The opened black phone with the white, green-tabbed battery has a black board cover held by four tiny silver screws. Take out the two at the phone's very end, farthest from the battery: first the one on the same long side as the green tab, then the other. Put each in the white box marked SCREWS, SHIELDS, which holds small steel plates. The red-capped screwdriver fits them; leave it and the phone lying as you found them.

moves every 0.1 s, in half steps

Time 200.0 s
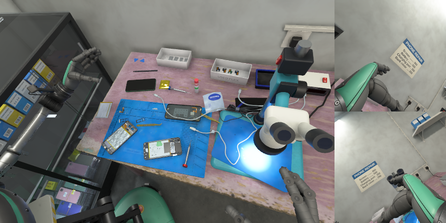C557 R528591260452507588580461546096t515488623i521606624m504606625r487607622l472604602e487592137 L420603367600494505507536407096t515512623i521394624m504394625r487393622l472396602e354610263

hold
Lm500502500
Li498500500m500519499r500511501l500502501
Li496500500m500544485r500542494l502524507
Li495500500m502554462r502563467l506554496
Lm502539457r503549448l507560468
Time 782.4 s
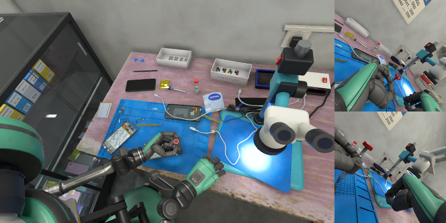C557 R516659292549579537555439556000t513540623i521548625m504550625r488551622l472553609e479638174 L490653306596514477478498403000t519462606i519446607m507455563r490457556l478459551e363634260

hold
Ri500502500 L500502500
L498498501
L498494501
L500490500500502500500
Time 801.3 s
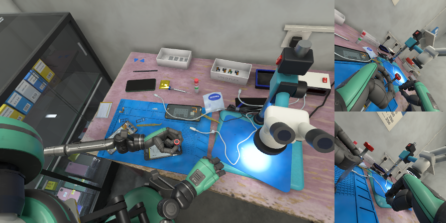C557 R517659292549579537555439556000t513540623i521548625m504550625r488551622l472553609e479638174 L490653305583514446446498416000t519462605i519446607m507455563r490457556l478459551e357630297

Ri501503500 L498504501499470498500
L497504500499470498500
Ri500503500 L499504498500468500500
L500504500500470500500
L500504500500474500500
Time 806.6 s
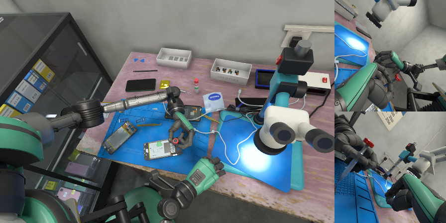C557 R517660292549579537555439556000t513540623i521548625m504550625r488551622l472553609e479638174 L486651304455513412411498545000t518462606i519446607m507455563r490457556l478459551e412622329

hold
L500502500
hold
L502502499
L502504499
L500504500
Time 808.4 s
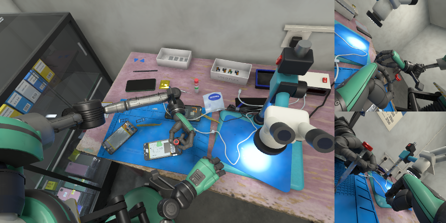C557 R517660292549579537555439556000t513540623i521548625m504550625r488551622l472553609e479638174 L486652303455514412411498545000t518462606i519446607m507455563r490457556l478459551e413622329

L497492500
hold
L496498501
hold
hold
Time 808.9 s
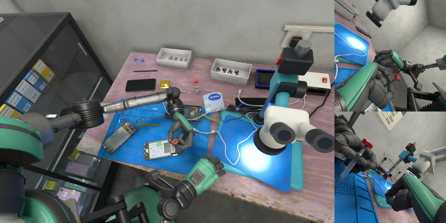C557 R517659292549579537555439556000t513540623i521548625m504550625r488551622l472553609e479638174 L485651303455513412411498545000t518462606i519446607m507455563r490457556l478459551e412622329

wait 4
L500498503
Ri501503500
Ri501503500 L500498503
Ri501503500
Ri500503500 L498500501
Ri500503500
hold
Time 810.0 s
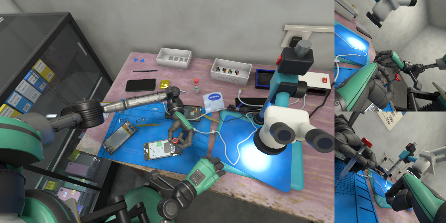C557 R517660292549579537555439556000t513540623i521548625m504550625r488551622l472553609e479638174 L485651304455513412411498545000t518462606i519446607m507455563r490457556l478459551e412622329

hold
L500500500
hold
L500502500
hold
L499502498
Ri500502500 L499504498t504485492i503515490
L500504500
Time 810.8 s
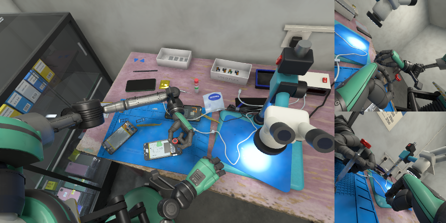C557 R517659292549579537555439556000t513540623i521548625m504550625r488551622l472553609e479638174 L485652304455513412411498545000t518462606i519446607m507455563r490457556l478459551e412622329

L502502499
L504504495
L505504494
Ri501503500
Ri501503500 L502504499
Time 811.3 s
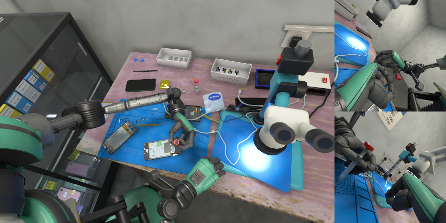C557 R517659292549579537555439556000t513540623i521548625m504550625r488551622l472553609e479638174 L486652303455514412411499546000t519462606i519446607m507455563r490457556l478459551e413622329

L500504500
Ri500503500
Ri500503500
L498504501501492502500
L498504501500484500500e465502510
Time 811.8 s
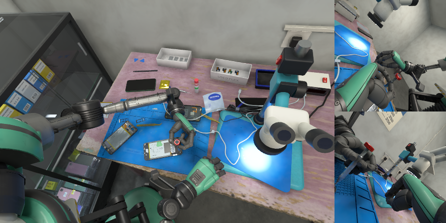C557 R517660292549579537555439556000t513540623i521548625m504550625r488551622l472553609e479638174 L486652303458514410409498542000t520462606i519446607m507455563r490457556l478459551e412622329

L497504500500478500500
L497504500498472501500
L498504501498470501500
L498504501500470500500
Ri500502500 L498504501500468500500t500485492
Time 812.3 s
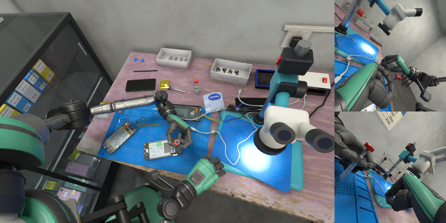C557 R517659292549579537555439556000t513540623i521548625m504550625r488551622l472553609e479638174 L487653303482514403402499518000t520462606i519446607m507455563r490457556l478459551e398623330

L498504501498468501500
L498504501498470501500
L497504500500470500500
L497504500500468500500
Ri501503500 L497504500498470501500
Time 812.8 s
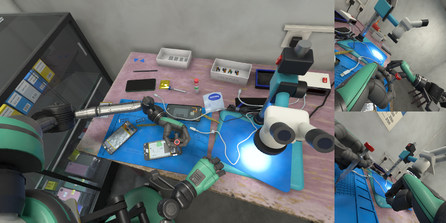C557 R517659292549579537555439556000t513540623i521548625m504550625r488551622l472553609e479638174 L488653303510514402401499490000t519462606i519446607m507455563r490457556l478459551e383623328

Ri501503500 L498504501498470501500
L500504500500470500500e455496485
Ri500503500 L499504498500470500500
L499504498497468500500
L499504498499468498500
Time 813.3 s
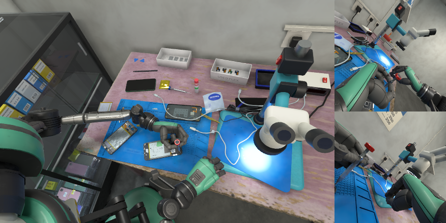C557 R517659292549579537555439556000t513540623i521548625m504550625r488551622l472553609e479638174 L489653303537514408407498462000t519462606i519446607m507455563r490457556l478459551e371623324

L499504498500470500500
L498504501498470501500
L498504501499470498500
L499504498499470498500e471510462
L499504498498468501500
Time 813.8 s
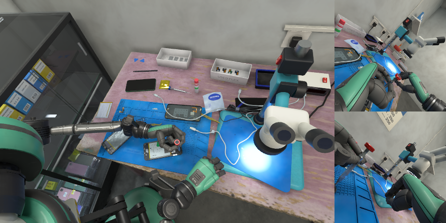C557 R517659292549579537555439556000t513540623i521548625m504550625r488551622l472553609e479638174 L489653304561514422421498439000t519462606i519446607m507455563r490457556l478459551e363625315

L500504500498468501500
L498504501500470500500
L497504500500470500500
L499504498499470498500
L500504500499468498500
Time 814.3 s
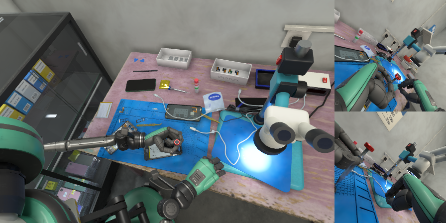C557 R517659292549579537555439556000t513540623i521548625m504550625r488551622l472553609e479638174 L490653304580514441441499419000t519462606i519446607m507455563r490457556l478459551e357629301

L500504500500468500500
L498504501500470500500
L498504501500470500500
L498504501498468501500
Ri500502500 L499504498497470500500
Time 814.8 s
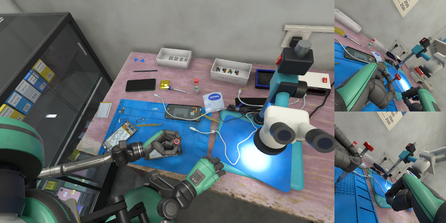C557 R517659292549579537555439556000t513540623i521548625m504550625r488551622l472553609e479638174 L490653305593514466466498406000t519462606i519446607m507455563r490457556l478459551e358633278

L500504500499474498500
L498504501500480500500
L498506501500488500500
hold
hold
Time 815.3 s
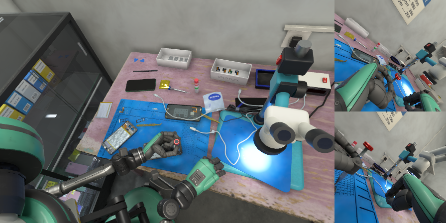C557 R517659292549579537555439556000t513540623i521548625m504550625r488551622l472553609e479638174 L490653306597513477477499403000t519462606i519446607m507455563r490457556l478459551e363634259

hold
L500500500
L500498500
L500494500
Ri501503500 L500490500500502500500
Ri501503500 L501488502500508500500
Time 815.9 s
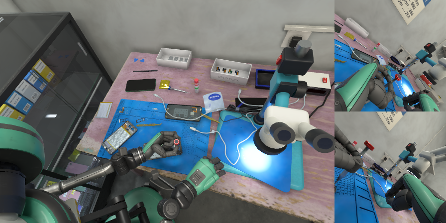C557 R517659292549579537555439556000t513540623i521548625m504550625r488551622l472553609e479638174 L490652306596514477477498403000t518462606i519446607m507455563r490457556l478459551e362634262

Ri501503500 L501488502500518500500
Ri500503500 L500490500500528500500
Ri500503500 L500492500500534500500
L501496502500536500500
L501498502500536500500
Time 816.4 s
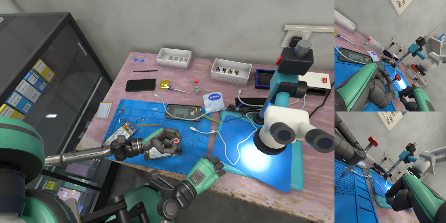C557 R517659292549579537555439556000t513540623i521548625m504550625r488551622l472553609e479638174 L490650305587514453453498412000t518462606i519446607m507455563r490457556l478459551e356631291

L500498500500536500500
L500500500501538502500
L498500501501538502500
L500500503501536502500
L501500502500536500500
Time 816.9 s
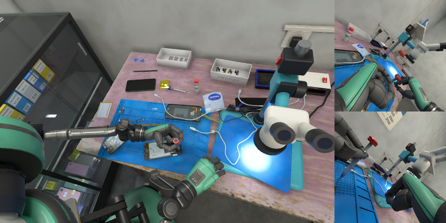C557 R517659292549579537555439556000t513540623i521548625m504550625r488551622l472553609e479638174 L489650304566514426426498433000t518462606i519446607m507455563r490457556l478459551e359624313

Ri500502500 L501498502500538500500
L500498500501538502500e536482551
L500500500501536502500
L501500502501536502500
L501500502500536500500
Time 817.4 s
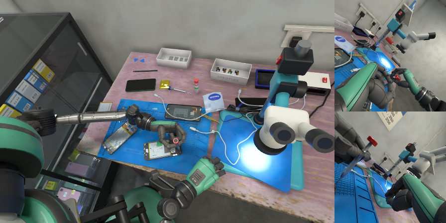C557 R517659292549579537555439556000t513540623i521548625m504550625r488551622l472553609e479638174 L488650304537514408407498463000t518462606i519446607m507455563r490457556l478459551e369621325

Ri501503500 L500500500500536500500
Ri501503500 L502500499501536502500
L502498499501536502500
Ri500503500 L500498500501536502500
Ri500503500 L500500500501538502500e561500518
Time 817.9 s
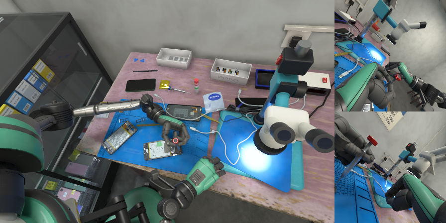C557 R517659292549579537555439556000t513540623i521548625m504550625r488551622l472553609e479638174 L487649303504514401400498496000t518462606i519446607m507455563r490457556l478459551e384622330

L503500500500538500500
L503498500500536500500
L502498499501536502500
L500498497501536502500
L500498497500536500500
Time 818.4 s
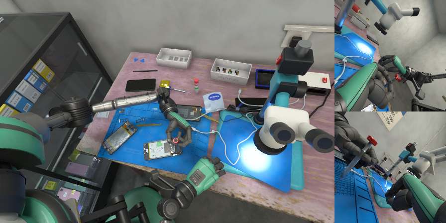C557 R517659292549579537555439556000t513540623i521548625m504550625r488551622l472553609e479638174 L486649303469513406405498531000t518462606i519446607m507455563r490457556l478459551e402622331

L500500500500528500500
Ri500502500 L500504500502520499500
L500506500502510499500
L500508500
L499506498
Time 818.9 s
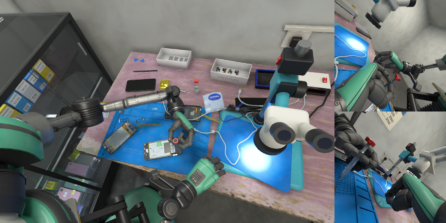C557 R517659292549579537555439556000t513540623i521548625m504550625r488551622l472553609e479638174 L486650304455514412411498545000t518462606i519446607m507455563r490457556l478459551e412621330

L499504498
Ri501503500
Ri501503500
hold
Ri500503500
Ri500503500
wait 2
L501500502
L501502502
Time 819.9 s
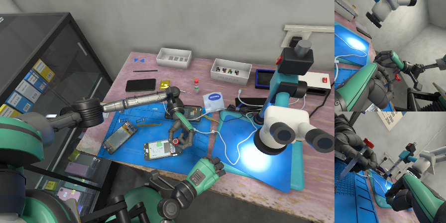C557 R517659292549579537555439556000t513540623i521548625m504550625r488551622l472553609e479638174 L486651304455514412411498545000t518462606i519446607m507455563r490457556l478459551e412622330

L502502499
L502502499
Ri500502500 L500504500
L500504500
L500504500
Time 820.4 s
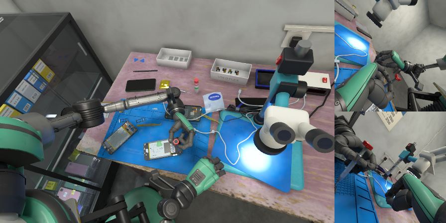C557 R517660292549579537555439556000t513540623i521548625m504550625r488551622l472553609e479638174 L486652304455514412411498545000t518462606i519446607m507455563r490457556l478459551e413622330

hold
L500504497
Ri501503500 L500506497
Ri501503500
hold
Ri500503500
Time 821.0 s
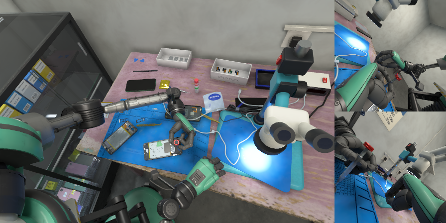C557 R517659292549579537555439556000t513540623i521548625m504550625r488551622l472553609e479638174 L486652303455514412411499545000t518462606i519446607m507455563r490457556l478459551e413622329

Ri500503500
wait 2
L500504500498494501500
L500504500498484501500
L498504501501478502500
L497504502500472500500
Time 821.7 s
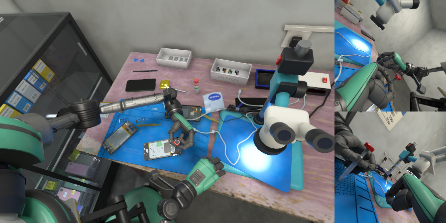C557 R517659292549579537555439556000t513540623i521548625m504550625r488551622l472553609e479638174 L487652303464514408407498536000t519462606i519446607m507455563r490457556l478459551e407623330

Ri500502500 L498504501498470501500e440500505
L497504500498470501500
L497504500500470500500
L498504501500470500500
L498504501500470500500
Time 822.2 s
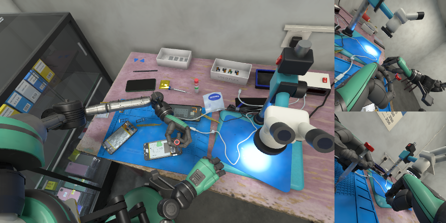C557 R517659292549579537555439556000t513540623i521548625m504550625r488551622l472553609e479638174 L487652303490514401400498510000t519462606i519446607m507455563r490457556l478459551e392623330

Ri501503500 L497504500498468501500
Ri501503500 L497504500498468501500
L497504500500470500500
Ri500503500 L499504498500470500500
Ri500503500 L498504501499470498500
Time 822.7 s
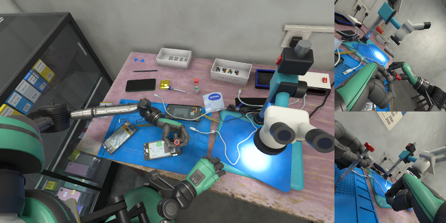C557 R517659292549579537555439556000t513540623i521548625m504550625r488551622l472553609e479638174 L488653303518514403402498481000t519462606i519446607m507455563r490457556l478459551e378622328

L498504501499470498500
L499504498498470501500e459498480
L499504498498468501500
L499504498500468500500
L499504498499470498500
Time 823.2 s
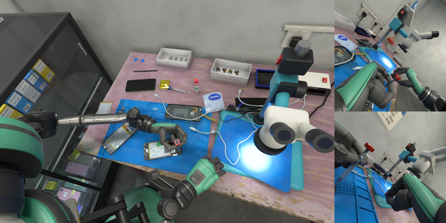C557 R517659292549579537555439556000t513540623i521548625m504550625r488551622l472553609e479638174 L489653304545514412411498455000t519462606i519446607m507455563r490457556l478459551e367623322

L498504501499470498500
Ri500502500 L498504501500470500500
L499504498498470501500
L499504498497468500500
L498504501499468498500
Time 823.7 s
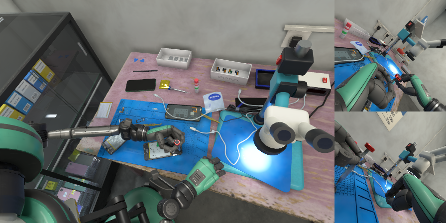C557 R517659292549579537555439556000t513540623i521548625m504550625r488551622l472553609e479638174 L490653304567514427427498432000t519462606i519446607m507455563r490457556l478459551e360626310

L497504500500470500500
Ri501503500 L500504500500470500500
Ri501503500 L500504500500470500500
L497504500500468500500
Ri500503500 L497504500499468498500
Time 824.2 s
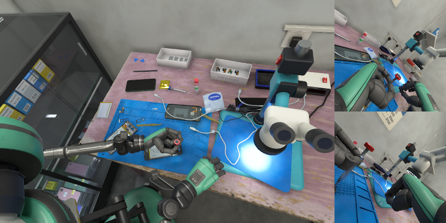C557 R517659292549579537555439556000t513540623i521548625m504550625r488551622l472553609e479638174 L490653305585514449448499414000t519462606i519446607m507455563r490457556l478459551e357631293

Ri500503500 L500504500499470498500
L500504500498470501500
L498504501498470501500
L498504501500474500500
L498504501500480500500
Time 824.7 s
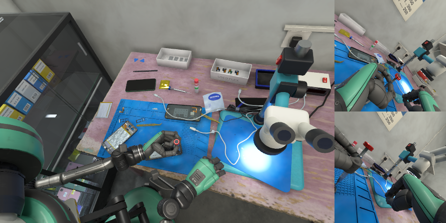C557 R517659292549579537555439556000t513540623i521548625m504550625r488551622l472553609e479638174 L490653305595514472472498404000t519462606i519446607m507455563r490457556l478459551e361634267

L500504500500488500500
hold
Ri500502500
hold
hold
L498502501
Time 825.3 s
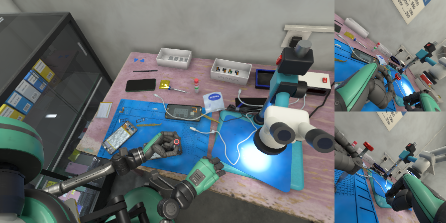C557 R517659292549579537555439556000t513540623i521548625m504550625r488551622l472553609e479638174 L490653306596514477477499403000t519462606i519446607m507455563r490457556l478459551e363634260

L498498501
Ri501503500 L500494500
Ri501503500 L500490500
L500488500500508500500
Ri500503500 L500488500500518500500
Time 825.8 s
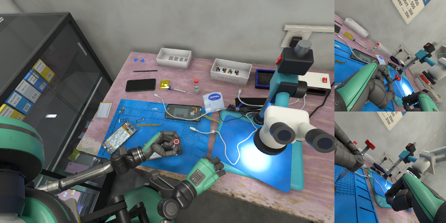C557 R517659292549579537555439556000t513540623i521548625m504550625r488551622l472553609e479638174 L490652305596514475475498403000t518462606i519446607m507455563r490457556l478459551e360634266

Ri500503500 L501490502500528500500
L501492502500534500500
L501494502500536500500
L500498500500536500500
L500498500500538500500
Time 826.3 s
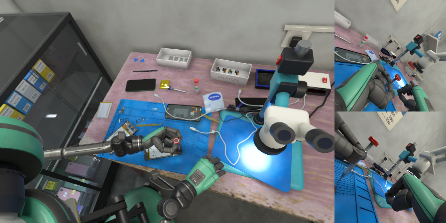C557 R517659292549579537555439556000t513540623i521548625m504550625r488551622l472553609e479638174 L490650305584514448447498415000t518462606i519446607m507455563r490457556l478459551e356629297

L501500502501538502500
L500500503501536502500
Ri500502500 L498500501500536500500
L500500500500538500500e526478562
L503500500501538502500
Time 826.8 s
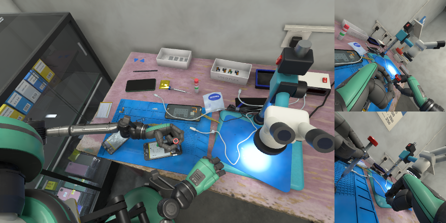C557 R517659292549579537555439556000t513540623i521548625m504550625r488551622l472553609e479638174 L489650304561513422421498439000t518462606i519446607m507455563r490457556l478459551e361623316

L501500502501536502500
L501500502500536500500
Ri501503500 L500498500500536500500
Ri501503500 L500498500501536502500
L501500502501536502500
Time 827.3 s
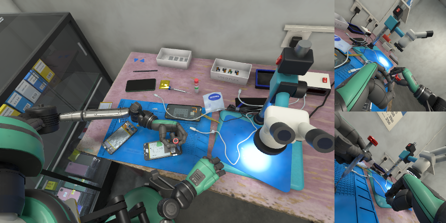C557 R517659292549579537555439556000t513540623i521548625m504550625r488551622l472553609e479638174 L488649303530513406405498469000t518462606i519446607m507455563r490457556l478459551e372620327

Ri500503500 L501500502501536502500
Ri500503500 L500498500501536502500
L500498500500538500500
L502500499500538500500
L502500499501536502500
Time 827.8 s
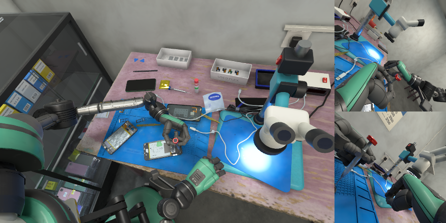C557 R517659292549579537555439556000t513540623i521548625m504550625r488551622l472553609e479638174 L487649303496513401400498504000t518462606i519446607m507455563r490457556l478459551e388622331

L502498499501536502500
L502498499500536500500
L502498499500536500500
L500500500503536500500
Ri500502500 L500500500502530499500
